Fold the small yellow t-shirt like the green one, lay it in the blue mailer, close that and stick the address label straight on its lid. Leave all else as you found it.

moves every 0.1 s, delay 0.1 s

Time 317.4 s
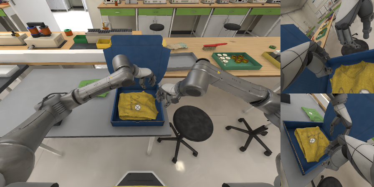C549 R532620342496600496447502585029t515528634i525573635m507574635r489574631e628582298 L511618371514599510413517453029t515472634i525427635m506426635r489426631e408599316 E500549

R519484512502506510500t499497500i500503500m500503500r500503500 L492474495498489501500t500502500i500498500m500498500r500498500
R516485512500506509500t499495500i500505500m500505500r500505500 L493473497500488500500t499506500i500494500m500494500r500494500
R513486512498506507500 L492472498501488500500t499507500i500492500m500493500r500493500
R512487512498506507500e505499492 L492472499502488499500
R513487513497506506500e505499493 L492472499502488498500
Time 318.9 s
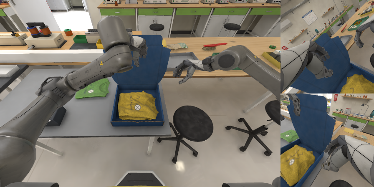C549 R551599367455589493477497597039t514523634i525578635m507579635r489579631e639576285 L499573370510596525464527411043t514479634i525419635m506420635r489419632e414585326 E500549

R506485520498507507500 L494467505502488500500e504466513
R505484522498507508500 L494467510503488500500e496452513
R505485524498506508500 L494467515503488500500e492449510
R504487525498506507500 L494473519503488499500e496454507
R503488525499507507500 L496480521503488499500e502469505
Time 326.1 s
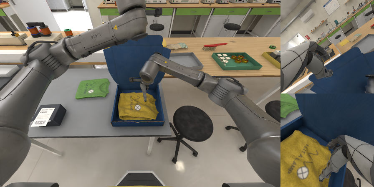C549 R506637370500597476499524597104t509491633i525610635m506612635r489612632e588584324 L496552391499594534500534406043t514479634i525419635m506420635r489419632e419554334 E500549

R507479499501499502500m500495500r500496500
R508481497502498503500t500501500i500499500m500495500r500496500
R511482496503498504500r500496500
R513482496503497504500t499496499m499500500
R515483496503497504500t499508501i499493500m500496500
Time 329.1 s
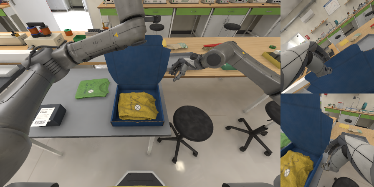C549 R547601374452588495493502600041t514522634i525578635m507578635r489580632e634576293 L496557393500594535500535406025t515470634i525429635m506429635r489430632e417558334 E500549

R515485513500501509500 L499506499t500497500i500504500m500504500r500503500
R511485515500502508500 L499505499t500497500i500503500r500505500
R508487516501503508500 L499504499t501495500i500505500m500505500r500506500
R505487518501503508500 L498503498t501496500i500504500m500505500r500506500
R503488520500503507500 L498502497t501496500i500504500m500505500r500506500
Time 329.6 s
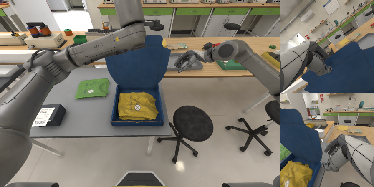C549 R554593383439579497496500600040t514523634i525578635m507578635r489580632e635577290 L496560393500594535500535406014t516465634i525435635m506434635r489435632e417560333 E500549

R500490519500503505500 Lt501496500i500505500m500505500r500506500
R497494517500503503500 L499499498t501496500i500505500m500505500r500506500
R496496514 Lt501496500i500505500m500505500r500505499
R495497509 Lt501496500i500505500m500505500
R496498504501500500500 Lt500497499i500501499m500500499
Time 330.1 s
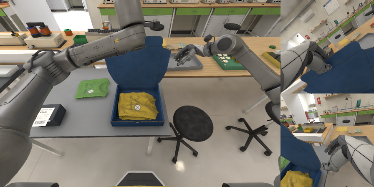C549 R554589393433574499500501600040t514523634i525578635m507578635r489580632e630578296 L496561392500594535500535406002t517460634i525442635m506442635r489442632e417560333 E500549

R498499500 Lt501489496i499505497m500501498
Lt502482493i498508496m500503498r500503499
Lt502480492i498510496m500505498r500504498
Lt502481492
Lt502481493i498510496m499505498r500505498
Lt501481493
L498498498t501481493
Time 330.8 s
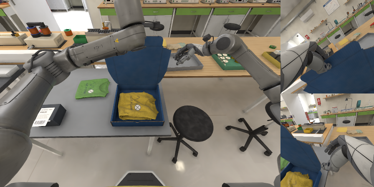C549 R553589394433574500500500600040t514523634i525578635m507578635r489580632e630578297 L496561392500594535500535406000t517458634i525443635m507443635r488442632e417560333 E500549

Lt501481493
Lt501481492
Lt501481492
Lt501481492
L499498498501499500500t501481492
L499498497503499500500t501481493
L499499497505500500500t501482493m500505497
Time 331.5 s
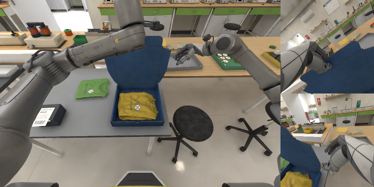C549 R553589394433574500500500600040t514523634i525578635m507578635r489580632e630578297 L495561392500594535500535406000t517458634i524443635m506443635r488443632e417560333 E500549

L499500496507500500500t501482493
L499500495510500500500t501481492
L499500495511500500500t500481493
L499500495511499500500t500481493
L499500495512499500500t500481492e496505498
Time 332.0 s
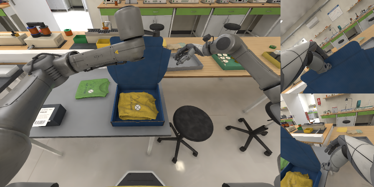C549 R553589394433574500500500600040t514523634i525578635m507578635r489580632e630578297 L496561391500588548500548412000t517458634i524443635m506443634r488442632e415563332 E500549

L499501495512500500500t500481492i498509496
L498501495511500500500t500481492r501506497
L499501495511500499500t500481493
L499502496512500500500t500481493
L499502496512499500500t500481493
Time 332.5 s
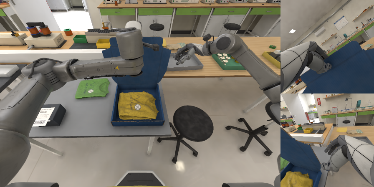C549 R553589394433574500500500600040t514523634i525578635m507578635r489580632e630578297 L496560389500575566500566425000t517458634i524443635m506443634r489442632e412567330 E500549

L499502495512499499500t500481493r500505498
L499503495512500500500t500481493e495508496
L499503496512500500500t500481493e495505497
L499503496512500500500t499481493i499511496
L498503496513500500500t499481493
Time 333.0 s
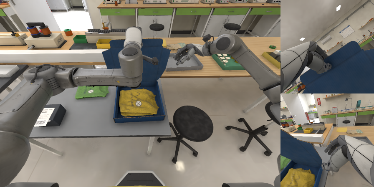C549 R553589394433574500500500600040t514523634i525578635m507578635r489580632e630579297 L496562388499560580500580440000t517458634i524442635m506443634r489443632e410571329 E500549

L498503496513500499500t499481493
L499503495512500499500t499481493
L499503496512500500500t499481493
L499503497511500500500t499481493
L499503497510500500500t499481493
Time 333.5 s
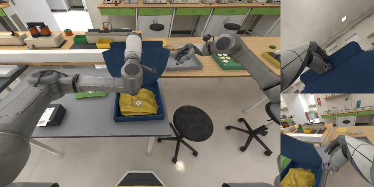C549 R553589394433574500500500600040t514523634i525578635m507578635r489580632e630578297 L496563387499542591500591458000t517459634i525442635m506443634r489443632e409576327 E500549

L499502497508500500500t499481493
L499501498505501499500t499481493e497500499
Lt499481493
Lt499481493
Lt499481493
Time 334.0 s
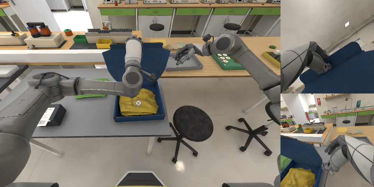C549 R553589394433574500500500600040t514523634i525578635m507578635r489580632e630579297 L496564386500532595500595468000t517459634i525442635m506443634r489443632e408578326 E500549

Lt499481493
L499500499502500500500t501472487i496516493m500508496r500506497
L499501498504499500500t502466483i496520491m500510495r500507497
L499502497505499500500t502465482i496520490
L500503497507499500500t502466483
L500505497508499499500t502466483r500508496
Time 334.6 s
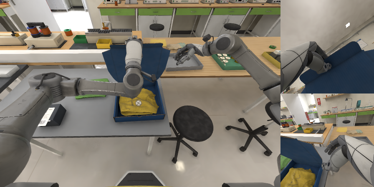C549 R553589394433574500500500600040t514523634i525578635m507578635r489580632e629579297 L496565386498529596500596471000t517457633i523443635m507443634r489442632e409579326 E500549

L500506498509499500500t502466483i494517492
L500507500510499500500t502466483
L500508501510499500500t502466483
L500509502510500501500t502466483e503502500
L499509503509500501500t502467483m499510494
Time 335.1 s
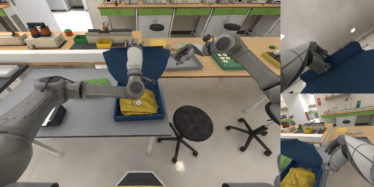C549 R553589394433574500500500600040t514523634i525578635m507578635r489580632e630579298 L496566385497513599501599487000t517457633i531444635m507443634r489442631e411582326 E500549

L499510503509500501500t502468483i490518491m499511494
L499510504509500501500t502468484i490519491
L500510504508500501500t502469484i490520490
L500511505508500500500t502469484
L499510505508500500500t502469484
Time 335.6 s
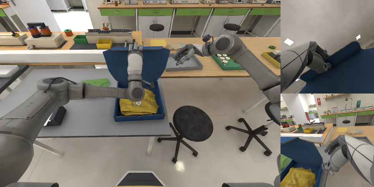C549 R553590394433574500500500600040t514523634i525578635m507578635r489580632e630579298 L496569387496495600500600505000t518456633i528443635m508442634r489442632e412584326 E500549

L499510505508500500500t502469484
L499510505508501500500t502469484
L499510505508501500500t502469484
L499509505507500500500t502469484
L499508505506500500500t502469484e509502502
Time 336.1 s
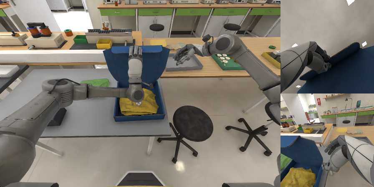C549 R553590394433574500500500600040t514523634i525578635m507578635r489580632e630579298 L496571389497478597500597522000t518456633i526443635m508442634r489442631e416586326 E500549

L500508504505500500500t502469484
L500507503504500500500t502469484
L499506502502501500500t502469484
Lt502469484
Lt502469484
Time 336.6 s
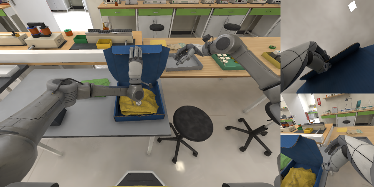C549 R553589394433574500500500600040t514523634i525578635m507578635r489580632e630579298 L496572391497467594499594533000t518456633i526443635m508442634r489442631e419586327 E500549

Lt502469484
Lt502469484
L499500500500500500500t502469484i495521489m498512493
Lt502469484
Lt502469484m497512494r500507497
Lt502469484i497520490
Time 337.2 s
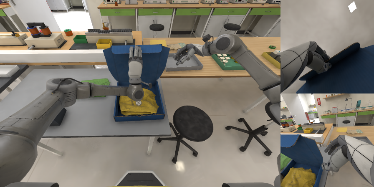C549 R553589394433574500500500600040t514523634i525578635m507578635r489580632e629579298 L496572391497467594499594533000t518456633i524443635m509443634r489443631e418585327 E500549

L499499499500500500500t502469484
Lt502469484
Lt502469484
Lt502469484
Lt502469484
L499503500t500484494i498510496m501506497r500504498
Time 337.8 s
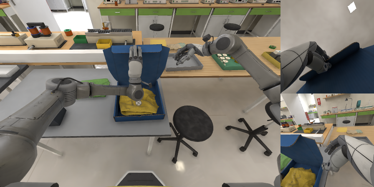C549 R553589394433574500500500600040t514523634i525578635m507578635r489580632e629579297 L496571390497466594498594534000t518456633i524443635m504443634r489443631e418585327 E500549

L499505500498500499500t500499500i500501500m500501500r500501500
L499506500t500501500i500499500m500499500r500499500
L499505500
Lt500502500i500501499m500501499r500501499
Lr500501499
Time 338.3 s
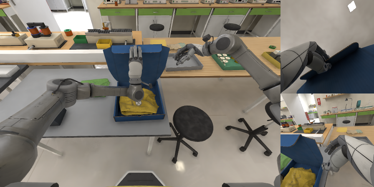C549 R553589394433574500500500600040t514523634i525578635m507578635r489580632e629579298 L496573391497468595498595532003t517457633i524438636m504438636r488438632e418586327 E500549

Lt499504500i499501498m499500498r500500498
Lt499506500i499497498m500497498r501494499
L499500500t499506500i500496498m501496498r501494499
Lt499505501m502497499r501496499
Lt499505501i501498499m502497499r500497499
